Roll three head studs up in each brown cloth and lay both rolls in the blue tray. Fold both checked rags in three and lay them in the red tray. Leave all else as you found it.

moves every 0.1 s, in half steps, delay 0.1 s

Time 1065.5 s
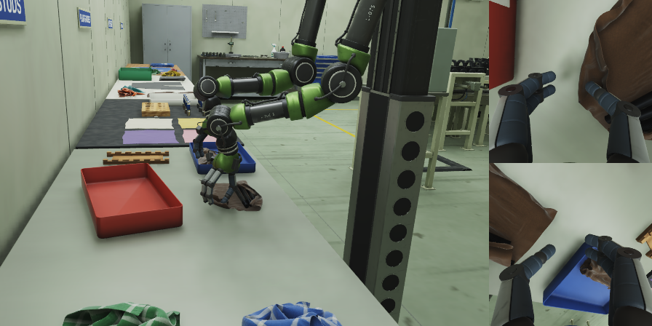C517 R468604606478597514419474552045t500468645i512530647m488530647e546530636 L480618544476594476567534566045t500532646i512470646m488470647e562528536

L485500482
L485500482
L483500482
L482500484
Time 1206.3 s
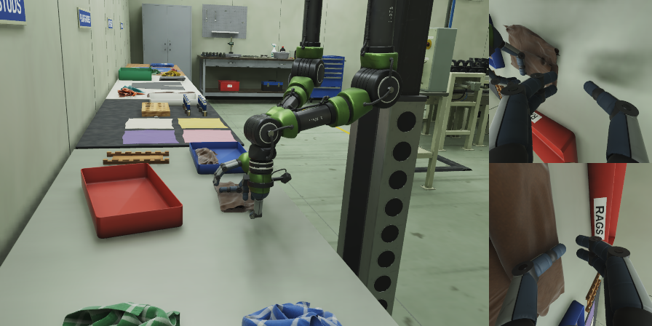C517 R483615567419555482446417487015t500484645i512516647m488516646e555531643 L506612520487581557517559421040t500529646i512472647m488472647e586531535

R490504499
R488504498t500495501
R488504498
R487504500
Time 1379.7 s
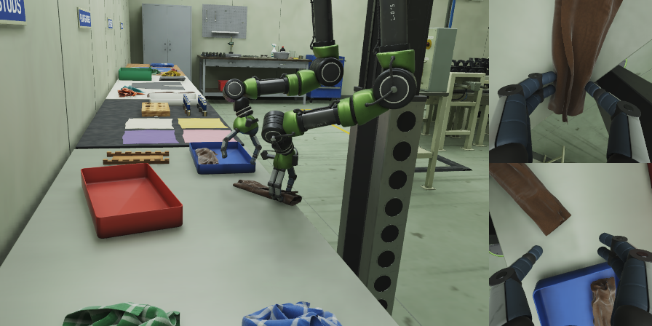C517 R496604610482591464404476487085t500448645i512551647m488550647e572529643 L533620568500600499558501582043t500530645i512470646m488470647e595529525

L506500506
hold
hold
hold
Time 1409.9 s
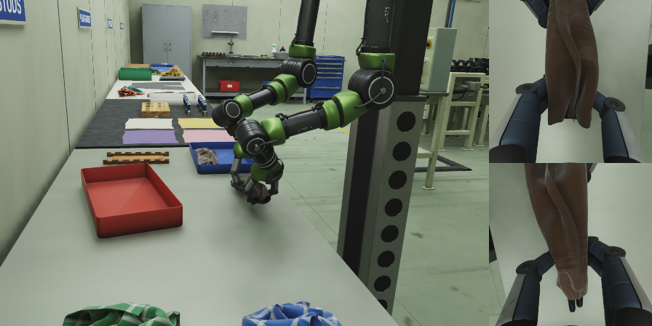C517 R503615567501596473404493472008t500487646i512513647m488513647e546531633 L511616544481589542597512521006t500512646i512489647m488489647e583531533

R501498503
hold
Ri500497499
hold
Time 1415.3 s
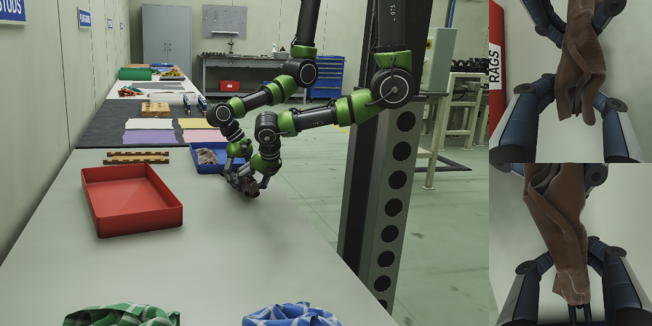C517 R497620586502597474404495472011t500486647i512514648m488514647e547531636 L502615566448579533585547523011t500515646i512487647m488486647e594530529

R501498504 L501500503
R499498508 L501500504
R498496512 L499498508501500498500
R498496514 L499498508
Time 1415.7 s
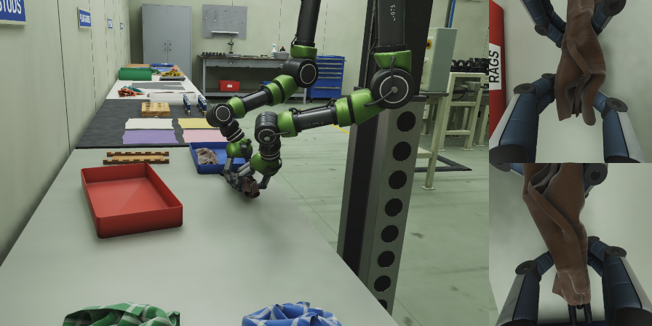C517 R497620587502597474404495472011t500486647i512514648m488514647e547531636 L502615566448579533585547523011t500515646i512487647m488486647e594530529

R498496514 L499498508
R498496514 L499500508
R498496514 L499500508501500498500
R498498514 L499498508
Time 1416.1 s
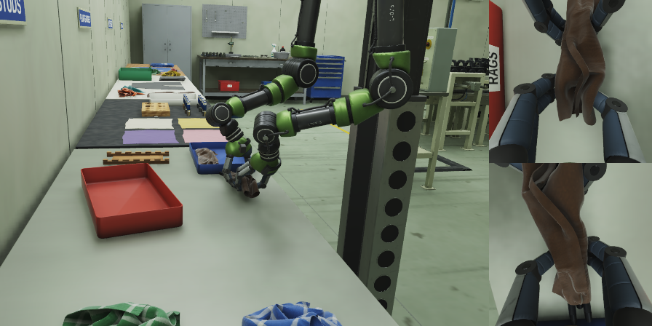C517 R496620589502597474404495472011t500486647i512514648m488514647e548531636 L501615568448579533586546524011t500515646i512487647m488486647e593530529

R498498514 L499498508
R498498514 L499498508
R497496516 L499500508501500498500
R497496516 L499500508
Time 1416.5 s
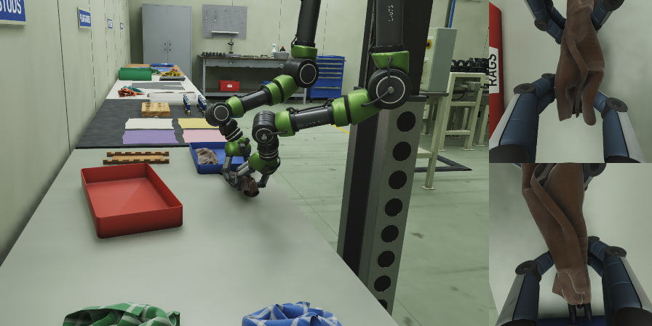C517 R496620591502597474404495472011t500486647i512514648m488514647e548531637 L501615569449579533586545524011t500515646i512487647m488486647e592530529

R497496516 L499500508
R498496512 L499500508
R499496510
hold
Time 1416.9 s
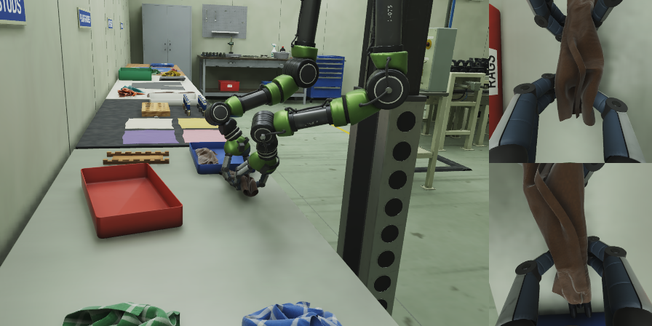C517 R495620593502597474404495472011t500486647i512514648m488514647e548531637 L501616570450580533586544524011t500515646i512487647m488486647e591530529

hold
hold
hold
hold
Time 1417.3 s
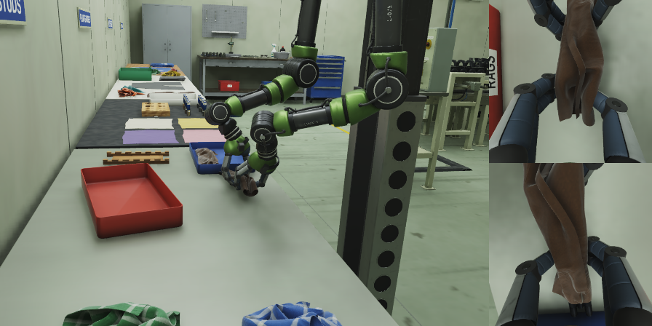C517 R495620593502597474404495472011t500486647i512514648m488514647e548531637 L500616570450580533586544524011t500515646i512487647m488486647e591530529

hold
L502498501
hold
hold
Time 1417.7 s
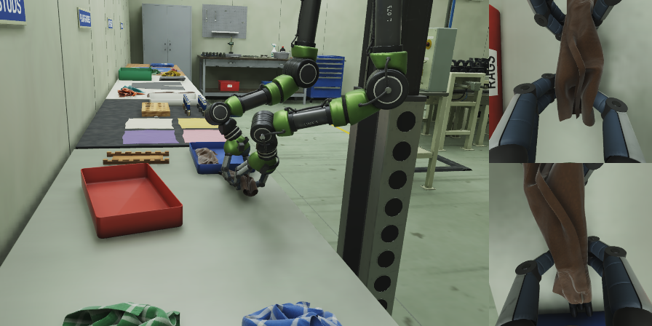C517 R495620593502597474404495472011t500486647i512514648m488514647e548531637 L500616570450580533586544524011t500515646i512487647m488486647e591530529

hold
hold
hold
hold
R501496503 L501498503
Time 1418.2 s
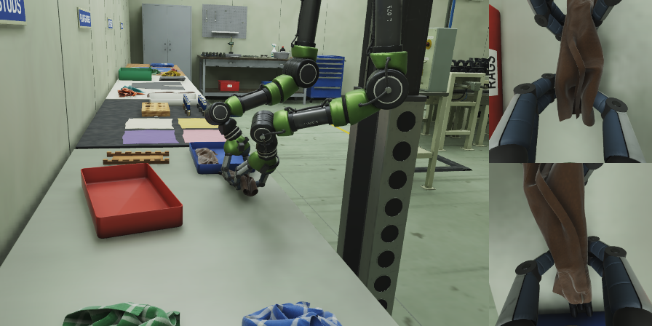C517 R495620593502597474404495472011t500486647i512514648m488515647e548531637 L500615570450580533586544524011t500515646i512487647m488486647e591530529

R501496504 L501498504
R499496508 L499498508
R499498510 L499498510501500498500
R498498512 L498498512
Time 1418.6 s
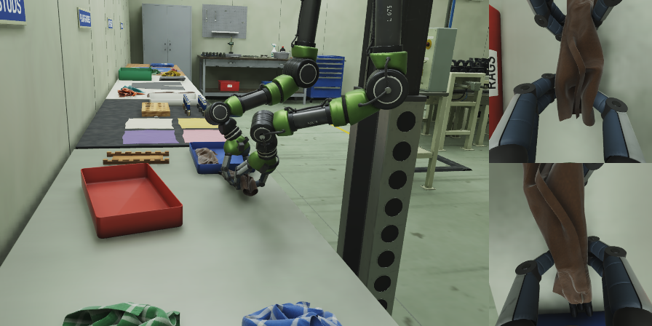C517 R495620594502597474404495472011t500486647i512514648m488515647e548531637 L500615571450580533586544524011t500515646i512487647m488486647e590530529

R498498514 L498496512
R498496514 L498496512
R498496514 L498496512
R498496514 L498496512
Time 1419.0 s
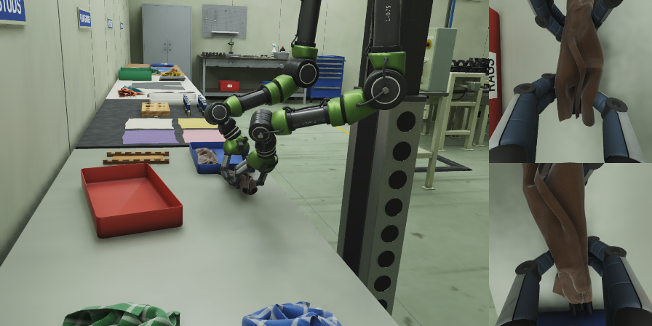C517 R494620595502597474404495472011t500486647i512514648m488515647e548531637 L500615573451580534587544524011t500515646i512487647m488486647e589530529

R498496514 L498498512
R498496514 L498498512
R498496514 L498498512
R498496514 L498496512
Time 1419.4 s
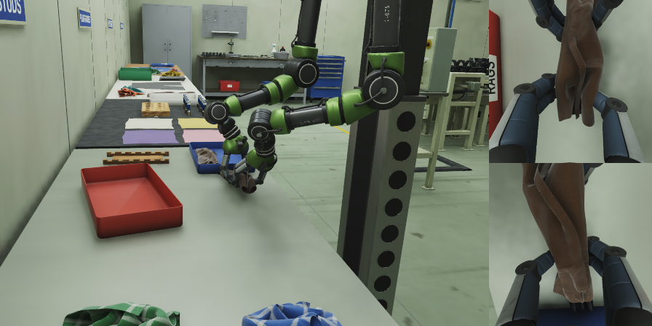C517 R493620597502597474404495472011t500486647i512514648m488515647e549531638 L499615574451580534587544524011t500515646i512487647m488486647e588531529

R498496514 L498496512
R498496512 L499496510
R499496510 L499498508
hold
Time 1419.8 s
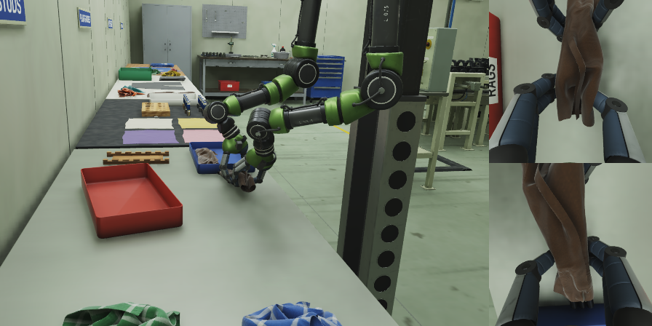C517 R493620599503596474404495472011t500486647i512514648m488515647e549531638 L499614576451580534587544524011t500515646i512487647m488486647e588531529

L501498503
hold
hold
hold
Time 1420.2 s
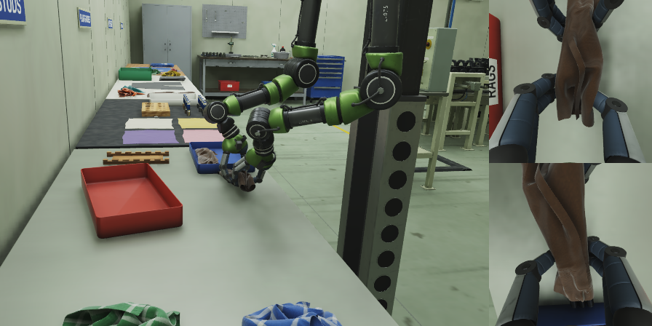C517 R493620600503597474404495472012t500486647i512514648m488515647e549531638 L499614576451580534587544524011t500515646i512487647m488486647e587531529

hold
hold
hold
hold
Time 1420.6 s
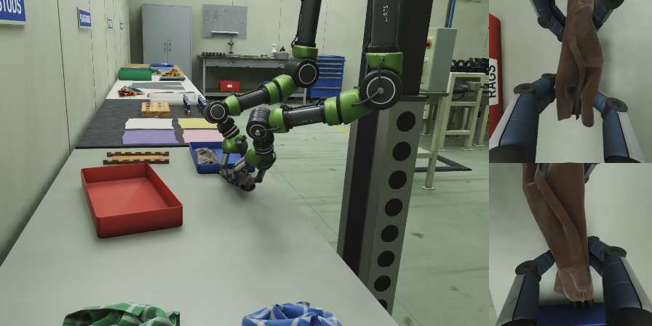C517 R493620600503597474404495472012t500486647i512514648m488515647e549531638 L499614576451580534587544524011t500515646i512487647m488486647e588531529

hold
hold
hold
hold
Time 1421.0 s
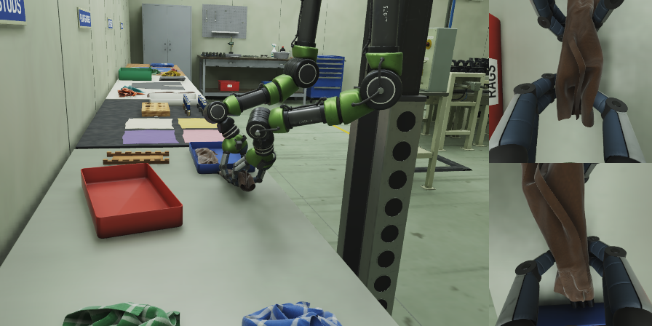C517 R493620600503597474404495472012t500486647i512514648m488515648e549531638 L499614576451580534587544524011t500515646i512487647m488486647e588531529

hold
hold
hold
hold
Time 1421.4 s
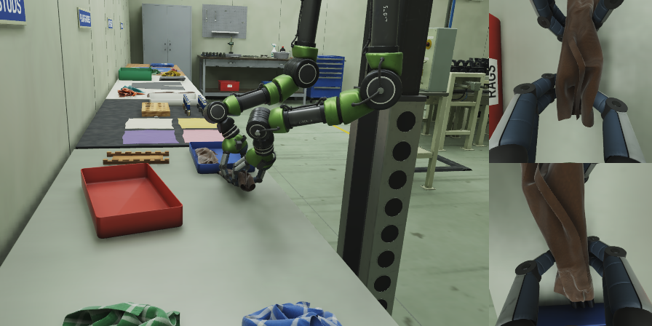C517 R493620600502597474404495472012t500486647i512514648m488515648e549531638 L499614576451580534587544524011t500515646i512487647m488486647e588531529

hold
hold
hold
hold
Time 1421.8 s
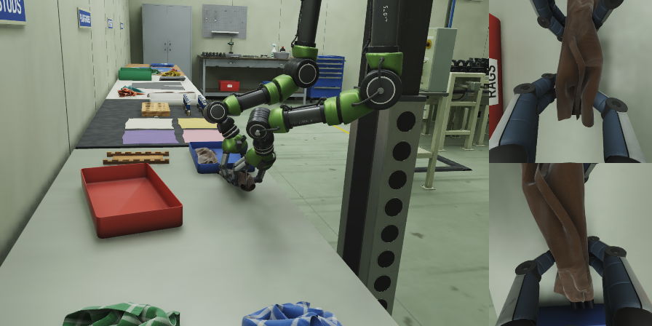C517 R493620600502597474404495472012t500486647i512514648m488515648e549531638 L499614576451580534587544524011t500515646i512487647m488486647e588531529

hold
hold
hold
L504500499499498497500t500505500i500495500m500495500
L504502499500498494500t500513500i500487500m500487500
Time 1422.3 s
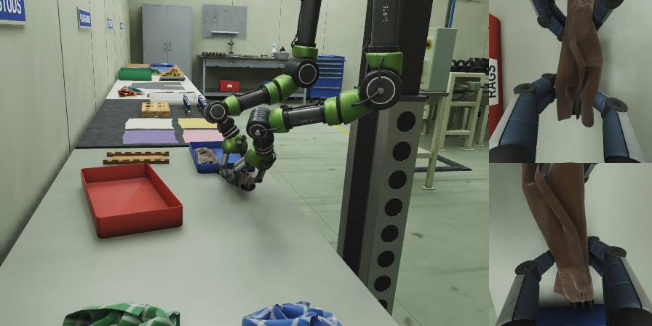C517 R493620600502597474404495472012t500486647i512514648m488515648e549531638 L499614576451580534587544524011t500515646i512486647m488486647e588531529

L507504498499498489500t500521500i500479500m500479500
L510506495500498487500t500525500i500476500m500476500
L511506493499496485500t500520500i500479500m500479500
L511508491499496485500
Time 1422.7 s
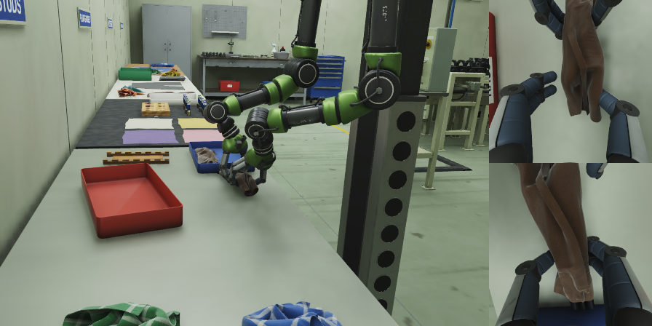C517 R493620600502597474404495472012t500486647i512514648m488515648e549531638 L499615576454582533588540525050t500535646i512468647m488468647e586531529

L512508489499496483500
L512506489499496483500
L513504487499496483500
L513504487499496483500
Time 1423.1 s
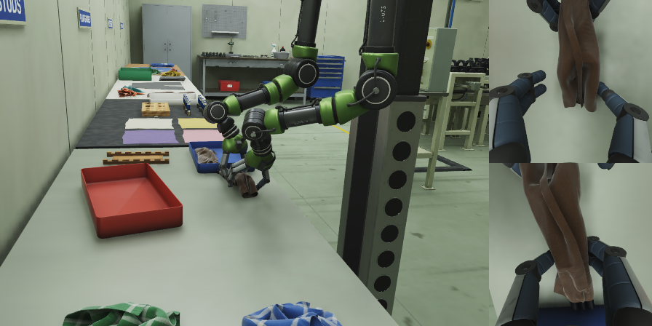C517 R493620600502597474404495472012t500486647i512514648m488515648e549531638 L501617574461587531591531527074t500546646i512455647m488455647e584531530

L513504485499496483500
L511504485497496482500
L512502483497496482500
L511502480497496482500
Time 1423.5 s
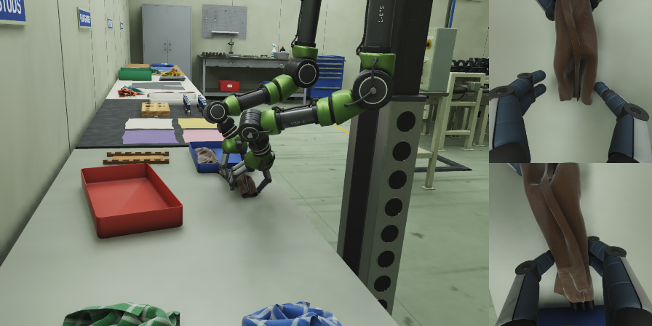C517 R493620600502597474404495472012t500486647i512514648m488515648e549531638 L503617572468590530593523528074t500546646i512455647m488455647e582531531

L510502482497498484500
L509502486498498487500
L507500492
hold
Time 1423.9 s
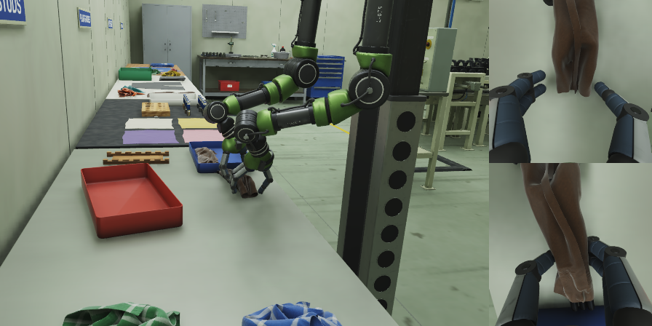C517 R493620600502597474404495472012t500486647i512514648m488515648e549531638 L504618569476593529594515530074t500546646i512455647m488455647e580531532

L503498497
hold
hold
hold
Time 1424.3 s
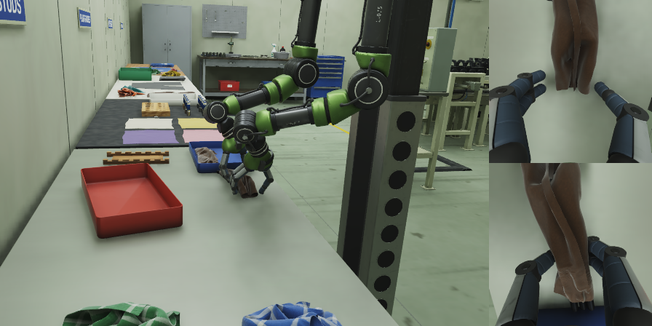C517 R493620600502597474404495472012t500486647i512514648m488515648e549531638 L505618569477593529594514530074t500546646i512455647m488455647e579531532

hold
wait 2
R501498503t500503499i500497499m500498499
R501498504t500497499i500503499m500503499
R497498508t500490499i500510499m500508499
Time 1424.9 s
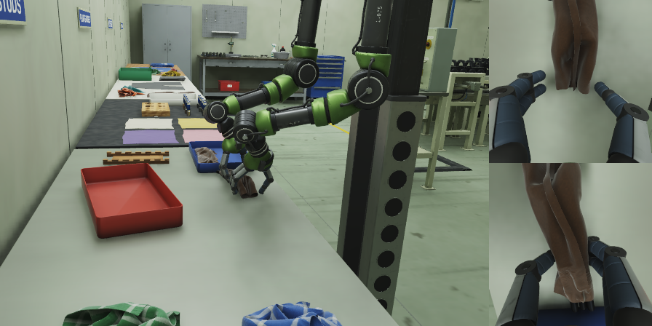C517 R493620600502597474404495472014t500484647i512515648m488516647e549531638 L505618569477593529594514530074t500546646i512455647m488455647e579531532

R497498509t500489499i500511499m500510499
R496498511t500490499i500510499m500508499
R498498512t500494498i500506499m500505499
R498498512i500502499
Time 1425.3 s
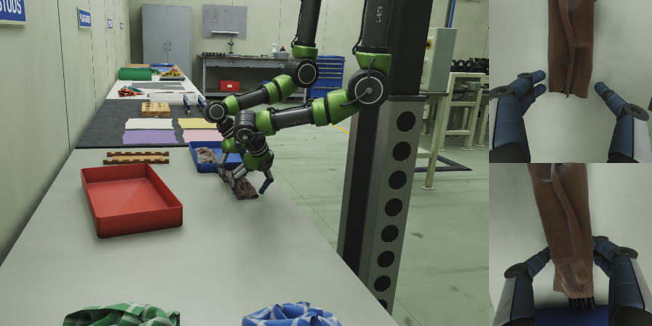C517 R492620601502596474404495472039t500471646i512527646m488528647e548531638 L505618569477593529594514530074t500546646i512455647m488455647e579531532

R498498512
R496498511t500505499i500496499m500496499
R496498513t500514497i500490498m500489498
R496498513t500522494i500485496m500482496
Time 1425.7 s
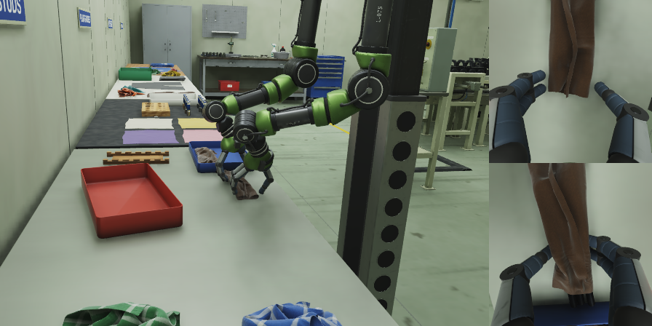C517 R491620603503596474404495472038t500471644i512526646m488528646e548531638 L505618569477593529594514530074t500546646i512455647m488455647e579531532

R498500514500500500500t500522493i500484496m500482495
R496500513t500514496m500487497
R498500514t500506499i500495499m500492498
R497502516t500502501i500498501m500495500
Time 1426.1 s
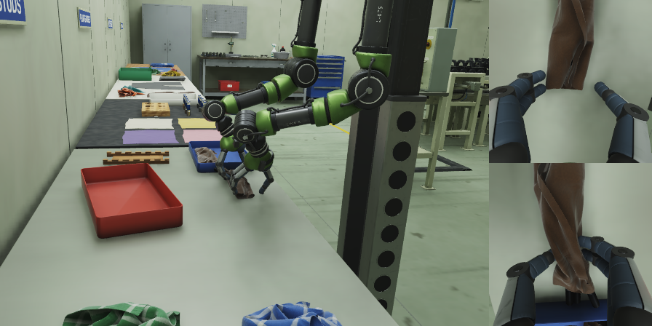C517 R491619604503596473404495472019t500483642i512517644m488521645e548531638 L505618569477593529594514530074t500546646i512455647m488455647e579531532

R497502516t500499501i500501501m500498500
R498502514t500500501i500500501m500497500
R499502510t500500501i500500501m500497500
Rt500500501i500501501m500498500
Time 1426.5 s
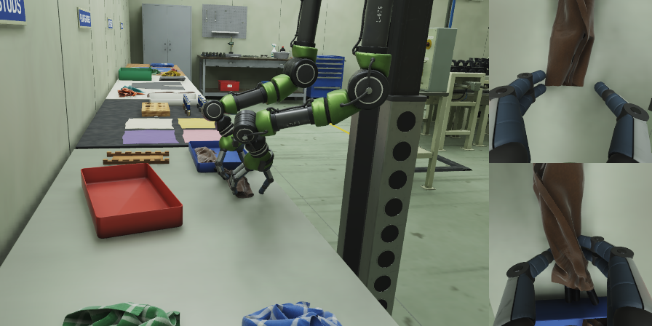C517 R490620606503596473404495472024t500479645i512519646m488521646e548531638 L505618569477593529594514530074t500546646i512455647m488455647e579531532

hold
hold
Rt500501500
hold
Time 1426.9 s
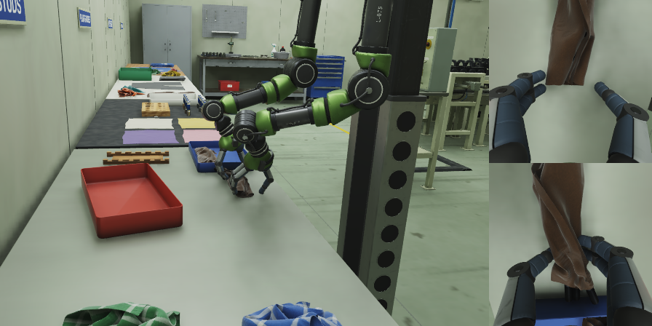C517 R490620607503596474404495472025t500478645i512519646m488522647e548531638 L505618569477593529594514530074t500546646i512455647m488455647e579531532

Rm500499500
Rt500501500
hold
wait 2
R502498501t500499500i500501500m500499500
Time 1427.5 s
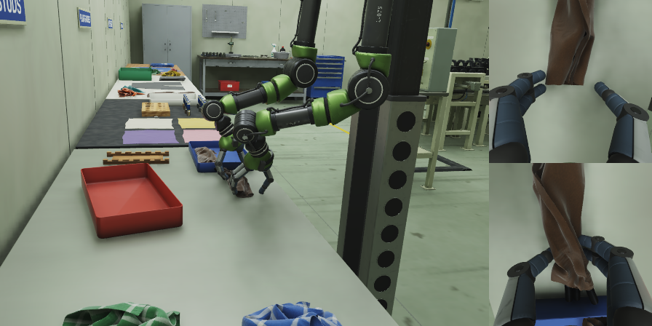C517 R490620607503596474404495472026t500478646i512520646m488522647e548531638 L505618569477593529594514530074t500546646i512455647m488455647e579531532

R502496501t500496500i500505501m500503500
R502494501t500492500i500510501m500507500
R502492501t500491500i500510500m500508500
R502492501503502503500
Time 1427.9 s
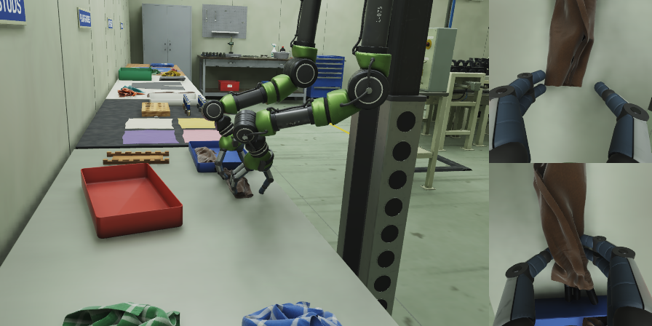C517 R490619607503596474404495472036t500472646i512526647m488526647e548531638 L505618569477593529594514530074t500546646i512455647m488455647e579531532

R502492501507504504500 L502500501
R503492499510506508500
R501494498512506508500
R501494498512508508500
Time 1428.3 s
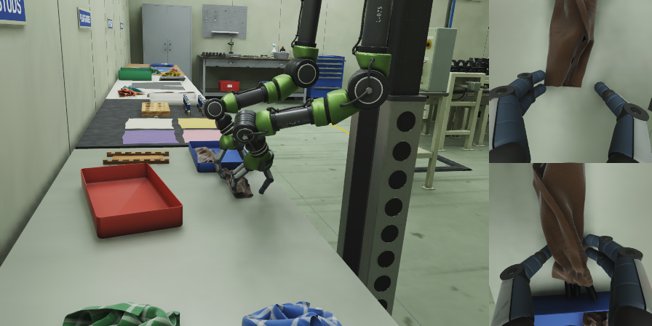C517 R490618607500597477404494473045t500468646i512531647m488530647e550531639 L505618569477593528594514530074t500546646i512455647m488455647e579531532

R502496501512508508500
R503494499512508508500
R500496500512508508500
R500496500512506508500
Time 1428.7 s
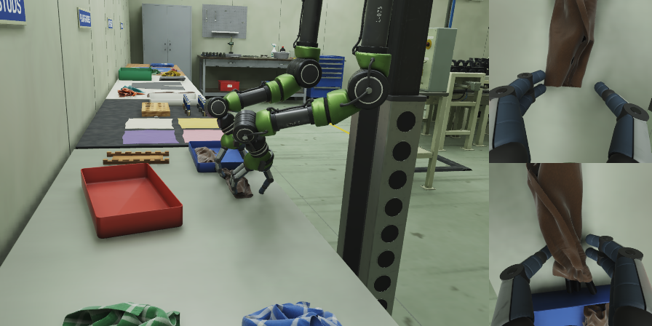C517 R490618607495598483403491477046t500468646i512531647m488530647e552531639 L505618569477593529594514530074t500546646i512455647m488455647e579531532

R498496499512506508500
R500498500510506508500
R500498500508506507500
hold
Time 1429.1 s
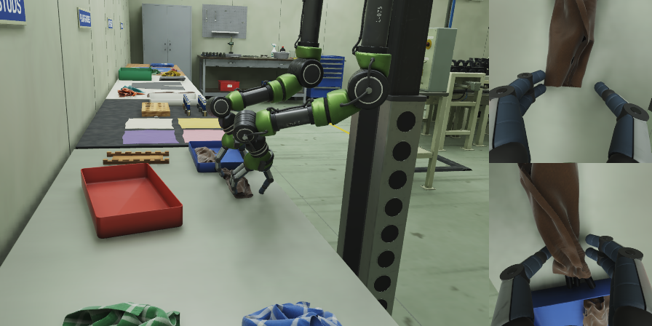C517 R489617607491599490403489479046t500468646i512531647m488530647e553531639 L505618569477593529594514530074t500546646i512455647m488455647e579531532

hold
hold
hold
Rt500505500i500496500m500495500
Rt500512500i500488500m500487500
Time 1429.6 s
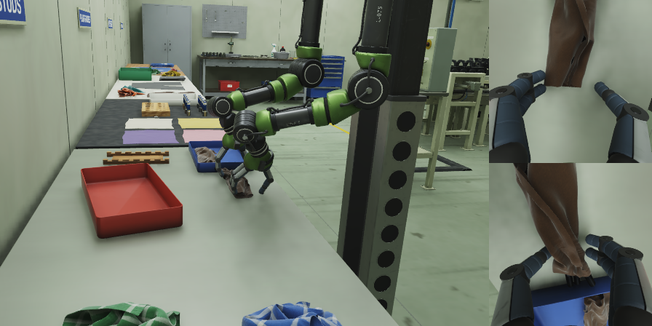C517 R489617607489599492403487481045t500468646i512531647m488530647e553531640 L505618569477593529594514530074t500546646i512455647m488455647e579531532

Rt500512500i500488500m500487500
Rt500502500i500499500m500498500
Rt500505498i500496499m500495498
Rt500508497i500494498m500493497
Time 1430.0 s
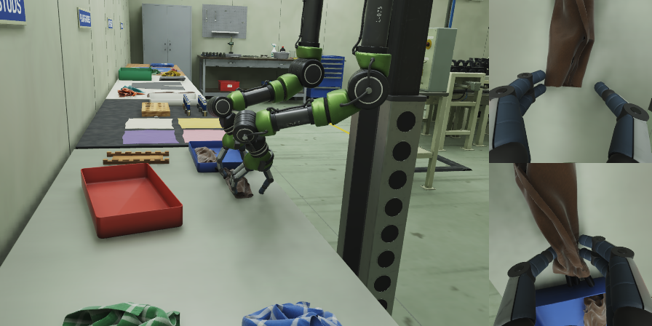C517 R489617607489599492403487481026t500478646i512521647m488521647e553531640 L505618569477593529594514530074t500546646i512455647m488455647e579531532

hold
Ri500496499
Rm500495499
hold
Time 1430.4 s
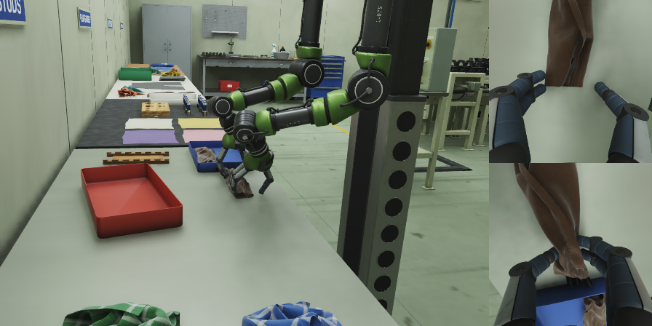C517 R489617607489599492403487481017t500483644i512516645m488518646e553531640 L505618569477593529594514530074t500546646i512455647m488455647e579531532

hold
hold
hold
hold
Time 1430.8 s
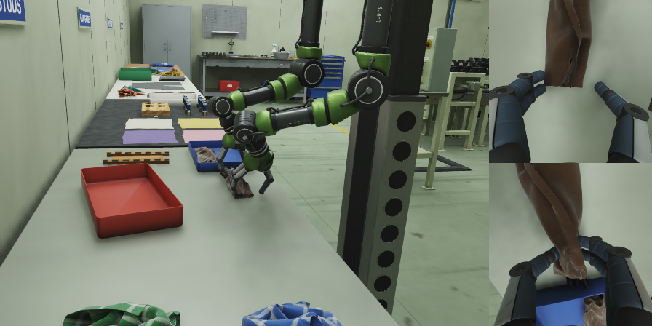C517 R489617607489599492403487481016t500483644i512516645m488517646e553531640 L505618569477593529594514530074t500546646i512455647m488455647e579531532

hold
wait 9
R503500499 L501494496
R503500497 L502490494497500501500
R504500493 L502484488
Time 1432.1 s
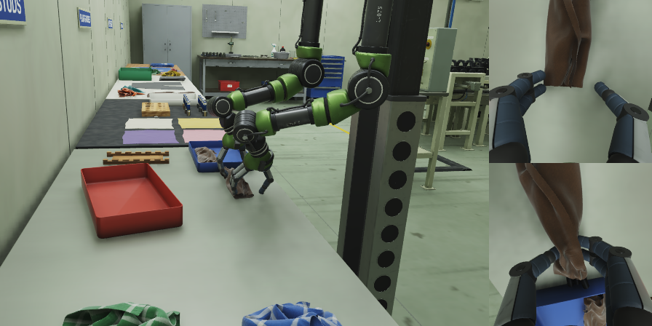C517 R489617607489599492403487481016t500483644i512516645m488517646e553531640 L505618569477593529594514530074t500546646i512455647m488455647e579531532

R504500489 L503480484495502503500
R505500485 L502478480
R506500483 L503478478495502503500
R506500481 L502482475495502503500
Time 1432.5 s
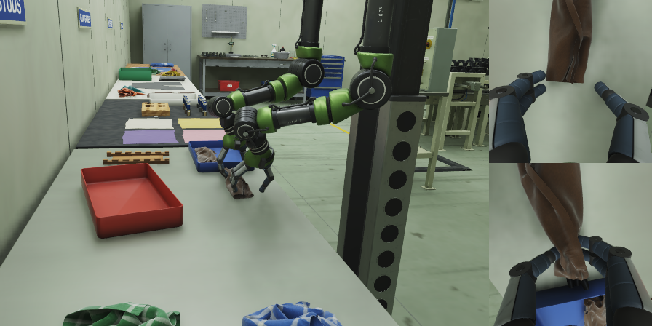C517 R489617606489599492403487481016t500484644i512516645m488517646e553531639 L505615567476593527594515529074t500546646i512455647m488455647e581531531

R505500478500502500500 L502484475495502503500
R506500477501504498500 L502486473495502503500
R507500473501506498500 L502488473
R508500471 L501490471496502501500
